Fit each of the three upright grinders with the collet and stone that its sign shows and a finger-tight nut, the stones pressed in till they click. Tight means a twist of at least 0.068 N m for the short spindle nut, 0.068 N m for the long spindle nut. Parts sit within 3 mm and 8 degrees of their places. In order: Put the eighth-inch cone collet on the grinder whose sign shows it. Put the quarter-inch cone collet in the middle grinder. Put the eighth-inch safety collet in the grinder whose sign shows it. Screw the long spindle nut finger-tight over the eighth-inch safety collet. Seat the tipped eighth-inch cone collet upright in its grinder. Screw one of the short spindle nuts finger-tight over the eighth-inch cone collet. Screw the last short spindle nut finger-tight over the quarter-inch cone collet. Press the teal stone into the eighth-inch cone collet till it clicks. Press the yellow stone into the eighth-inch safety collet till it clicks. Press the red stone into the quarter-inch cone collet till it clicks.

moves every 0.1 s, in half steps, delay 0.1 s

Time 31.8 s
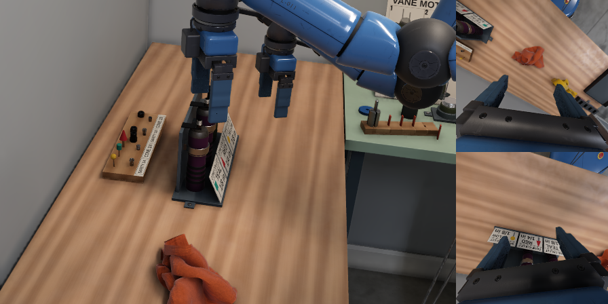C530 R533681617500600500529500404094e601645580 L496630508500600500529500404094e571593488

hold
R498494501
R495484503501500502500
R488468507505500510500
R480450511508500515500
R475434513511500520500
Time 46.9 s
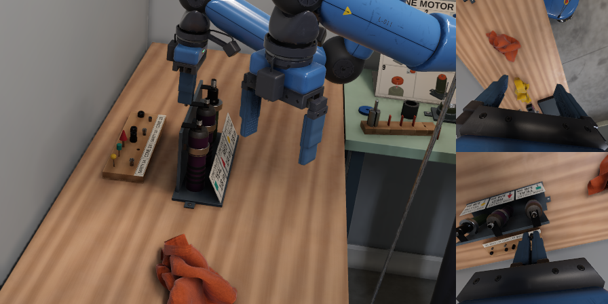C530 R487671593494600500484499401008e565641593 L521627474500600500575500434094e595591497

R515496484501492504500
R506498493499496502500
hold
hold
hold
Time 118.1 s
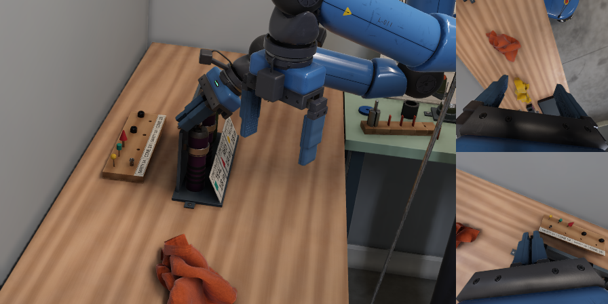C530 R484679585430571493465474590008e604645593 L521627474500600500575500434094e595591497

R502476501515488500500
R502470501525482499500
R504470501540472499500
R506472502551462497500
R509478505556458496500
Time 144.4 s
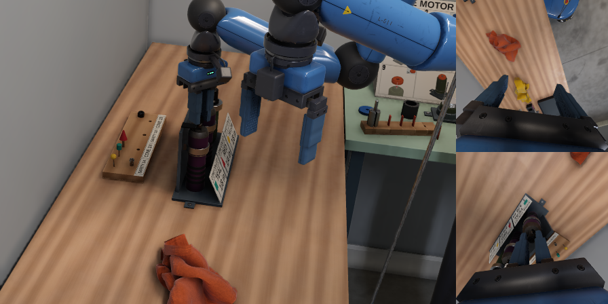C530 R493679591500600500411500454017e570642592 L521627474500600500575500434094e595590497

R502500499500608500500
R502500499500608500500
R502500499500608500500
R502500501500610500500
R502500501500610500500
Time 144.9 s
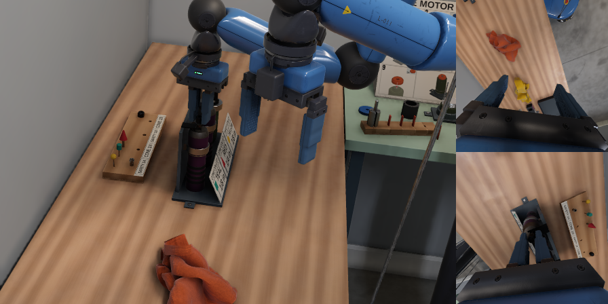C530 R493679591500600500410500544017e570642592 L521627474500600500575500434094e595590497

R500500500500608500500
R500500500500604500510
R500500500500576500506
R500500500500538500500
R500500500500476500500
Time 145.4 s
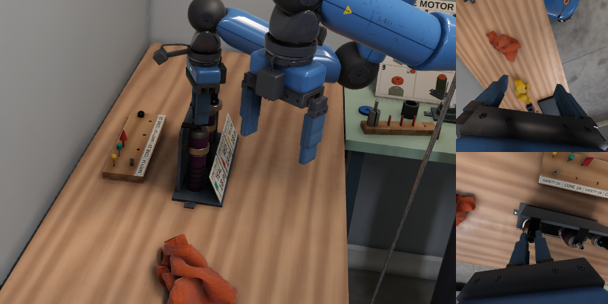C530 R493680591500600500477500597018e570642592 L521627474500600500575500434094e595590497

R500500500500422500500
R500500500500398500500
R502500501500392500500
R502498501499392502500
R500498500499390502500
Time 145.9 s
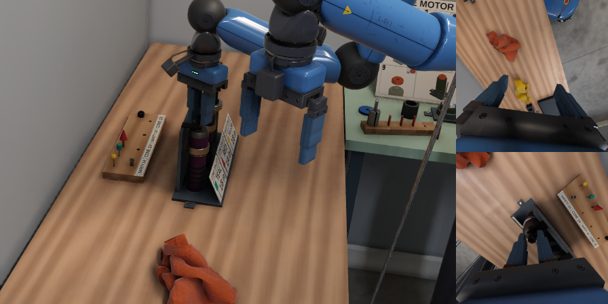C530 R494680591500600500409500542023e571642592 L521627474500600500575500434094e595590497

R500500500500390500500
R500500500500392500500
R500500500500392500500
R500500500500392500500
R500498500500390500500
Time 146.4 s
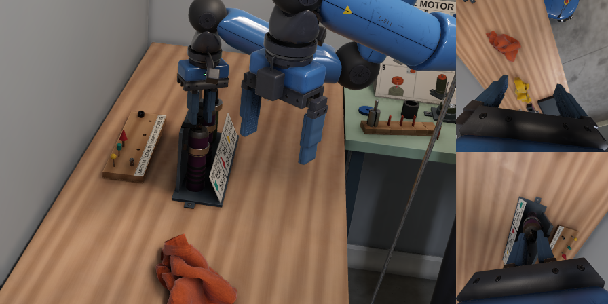C530 R493680591500600500418500443023e571642592 L521627474500600500575500434094e595590497

R500498500500390500500
R502500501502392501500
R502500501502392501500
R500498500500390500500
R500498500500390500500
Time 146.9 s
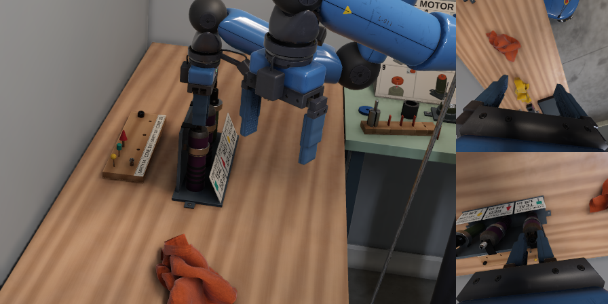C530 R493680591500600500509500400023e571642592 L521627474500600500575500434094e595590497

R500500500501392498500
R500500500501392498500
R500500500500390500500
R502500501500390500500
R502500501500392500500
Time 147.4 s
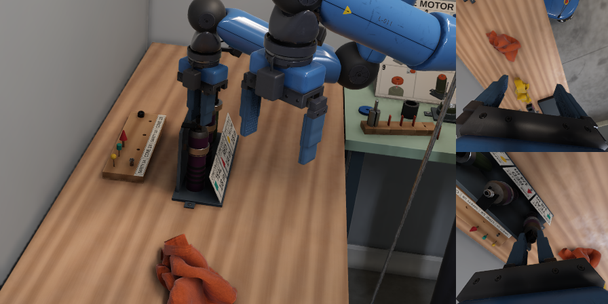C530 R493680591500600500590500457023e570642592 L521627474500600500575500434094e595590497

R500498500500392500500
R500498500500390500500
R500500500500390500500
R500500500500390500500
R500500500500392500500
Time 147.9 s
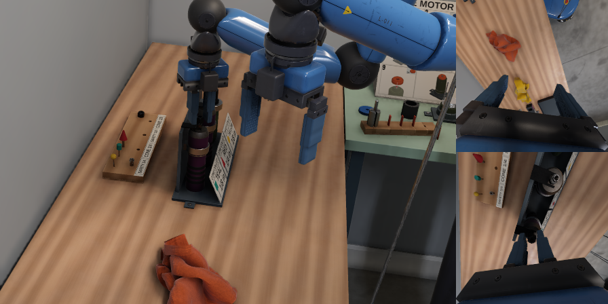C530 R493680591500600500582500557023e570642592 L521627474500600500575500434094e595590497

R502498501500392500500
R502498501500396500486
R500500500500424500500
R500500500500456500500
R500500500500480500500
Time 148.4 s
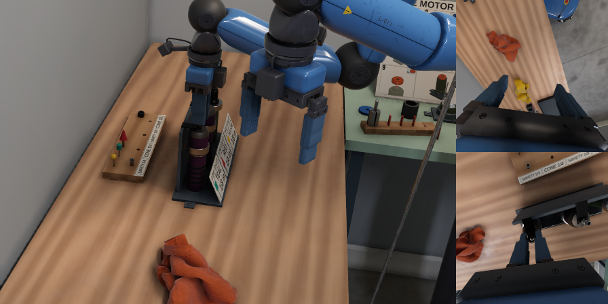C530 R493680591500600500517500598015e570642592 L521627474500600500575500434094e595590497

hold
hold
hold
hold
R500500500500544500500
R500500500500588500500
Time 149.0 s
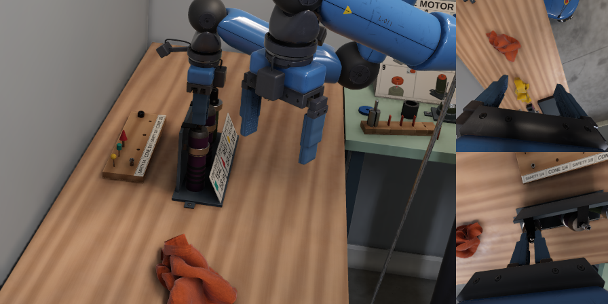C530 R493680591500600500528500596015e570642592 L521627474500600500575500434094e595590497

R500500500500604500500
R500500500500606500500
R500500500500608500500
R502500501500610500500
R502500501500610500500
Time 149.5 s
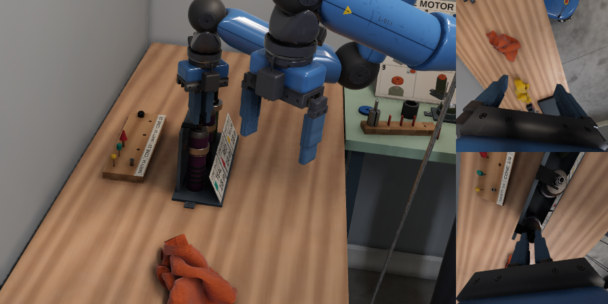C530 R493680590500600500597500526015e571642592 L521627474500600500575500434094e595590497

R502500501500610500500
R502500501500608500500
R502500501500608500500
R502500501500610500500
R502500501500610500500
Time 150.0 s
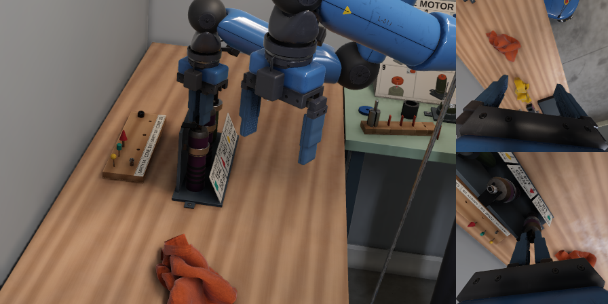C530 R493680590500600500571500429015e570642592 L521627474500600500575500434094e595590497

R502500501500608500500
R502500501500608500500
R502500501500610500500
R502500501500610500500
R502500501500610500500
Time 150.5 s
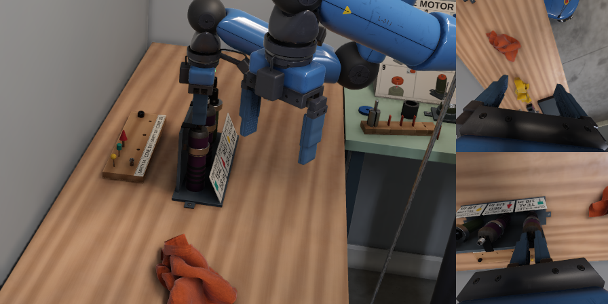C530 R493680591500600500474500403015e570642592 L521627474500600500575500434094e595590497

R502500501500608500500
R502500499500608500500
R502500499499610502500
R502500499499610502500
R502500499500610500500
